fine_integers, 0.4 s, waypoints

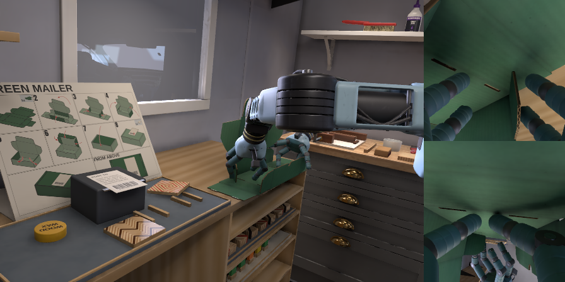R 506 -110 915, 10 80 -59, -99 4 -12, 6, tips 19 -19 131, 19 3 130, -19 89 117, -19 -96 111. L 532 121 928, 33 -36 -87, 76 65 2, 51, tips 18 36 130, 19 -31 131, -19 -30 131, -19 32 131. Base. Camera 74 956 1226, 56 -80 -22, -81 -59 8
50638,-10968,91478,-16426,16001,7013,588,1875,-1946,13121,1857,263,12986,-1857,8896,11693,-1857,-9604,11120,53174,12122,92761,11157,24170,-2693,5057,1836,3611,13014,1857,-3065,13110,-1857,-3033,13095,-1857,3161,13111,0,0,0

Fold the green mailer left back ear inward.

50879,-11004,90101,-16464,16052,6959,2025,1879,-1939,13124,1857,1860,13351,-1857,9146,11477,-1857,-8219,12295,52142,10928,92967,19444,21312,-2477,4670,1836,3195,13092,1857,-3125,13100,-1857,-3093,13085,-1857,3081,13090,10,1,0
